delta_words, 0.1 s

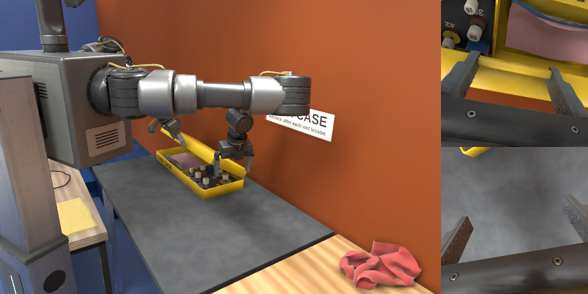R 46 461 1029, -8 97 23, 94 0 33, 110. L -180 455 1332, 39 89 24, -53 0 85, 80. Base. Camera 1427, 0 34 94, 100 -1 0

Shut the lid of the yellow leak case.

R left 1 up 1 tipaway 0 L left 16 down 30 near 9 tipnear 3 tipleft 4 close 6 B500500500
